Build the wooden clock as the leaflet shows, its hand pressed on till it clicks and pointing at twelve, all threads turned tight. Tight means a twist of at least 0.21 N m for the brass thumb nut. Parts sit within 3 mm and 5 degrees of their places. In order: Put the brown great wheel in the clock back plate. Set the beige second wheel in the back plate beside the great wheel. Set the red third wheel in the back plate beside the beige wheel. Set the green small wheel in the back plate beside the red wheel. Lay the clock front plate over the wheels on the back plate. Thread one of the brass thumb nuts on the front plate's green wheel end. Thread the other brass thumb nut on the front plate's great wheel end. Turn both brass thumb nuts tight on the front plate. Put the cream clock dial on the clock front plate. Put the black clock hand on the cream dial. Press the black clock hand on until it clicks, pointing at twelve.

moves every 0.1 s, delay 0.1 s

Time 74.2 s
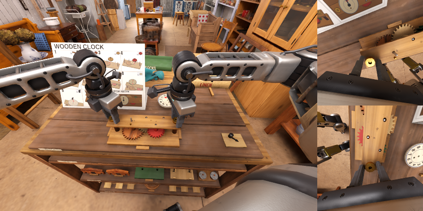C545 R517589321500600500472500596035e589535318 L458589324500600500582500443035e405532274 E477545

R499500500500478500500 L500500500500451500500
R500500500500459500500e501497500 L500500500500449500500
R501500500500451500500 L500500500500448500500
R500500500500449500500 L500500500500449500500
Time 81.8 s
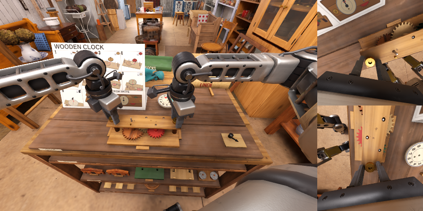C545 R517590321500600500474500597035e589536318 L458590324500600500581500441035e405532274 E477545

R500500500500488500500e501497500 L500500500500454500500
R500500500500467500500 L500500500500450500500
R500500500500454500500 L500500500500448500500
R500500500500450500500 L500500500500448500500
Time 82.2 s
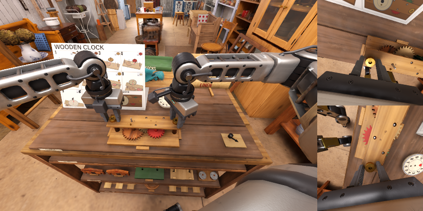C545 R517590321500600500445500583035e589535318 L457590324500600500600500506035e405533274 E477545

R500500500500449500500e501496500 L500500500500449500500
R500500500500448500500 L500500500500449500500
R500499500500448500500 L500500500500449500500
R500500500500449500500 L500501500500449500500
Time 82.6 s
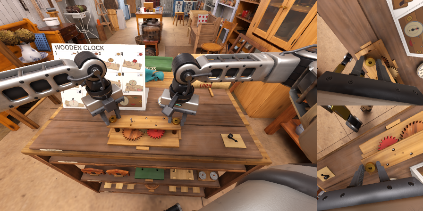C545 R517591321500600500402500520035e589535318 L457590324500600500566500575035e405534274 E477545

R500500500500449500500 L500500500500448500500
R500500500500449500500 L500500500500448500500
R500500500500449500500 L500500500501449500500
R500500500500448500500e499495501 L500500500501449500500
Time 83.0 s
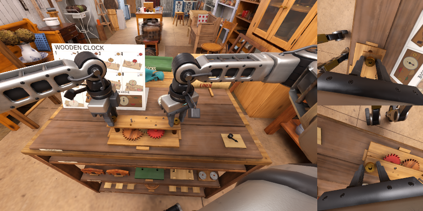C545 R517590321500600500416500445035e589535318 L458590324500600500493500600035e406534274 E477545

R500500500500448500500 L500500500500449500500e500500500
R500499500500449500500 L500499500500449500500
R500500500500449500500 L500499500500449500500
R500501500500449500500 L500501500500448500500
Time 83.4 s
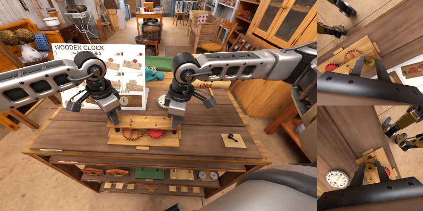C545 R517590321500600500480500402035e589533318 L458590324500600500425500566035e405535274 E477545

R500500501500449500500 L500501500500448500500
R500500500500448500500 L500500500500449500500
R500500500500448500500 L500500500500449500500
R500500500500449500500 L500500500500449500500
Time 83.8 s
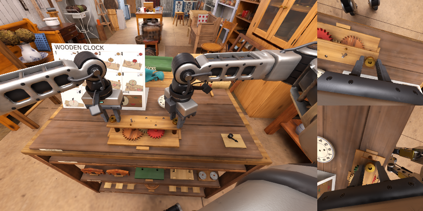C545 R517590321500600500555500417035e589533318 L457590324500600500400500493035e405536274 E477545

R500500500500449500500 L500500500500449500500
R500500500499449500500 L500500500500448500500
R500500500499449500500 L500500500500448500500e499498500
R500500500500449500500e501498500 L500500500500449500500
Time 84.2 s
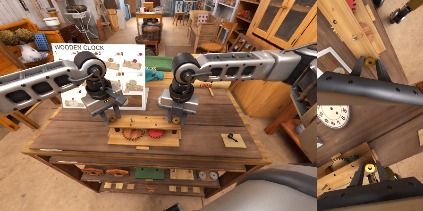C545 R517590321500600500598500480035e589533318 L458590324500600500434500424035e406537274 E477545

R500499500500448500500 L500499500500449500500e500501500
R500500500500448500500e501496500 L500500500500449500500
R500501500500449500500 L500501500500460500500
R500500500500449500500 L500500500500481500500
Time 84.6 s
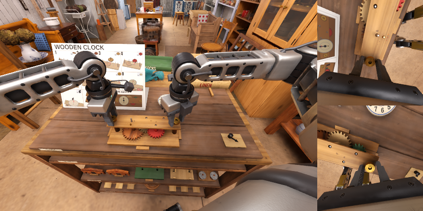C545 R517591321500600500583500555035e589533318 L457591324500600500504500400035e406537274 E477545

R500501500500460500500
R500500500500481500500 L500500500500500500500
hold
hold
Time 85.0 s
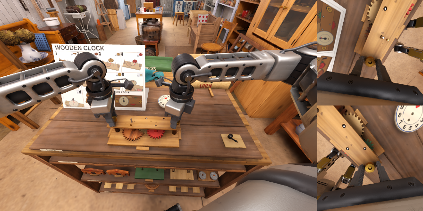C545 R517591321500600500550500587035e589533318 L458591324500600500514500401035e406537274 E477545

R500500500500500500465 L500500500500500500465
hold
hold
hold
hold
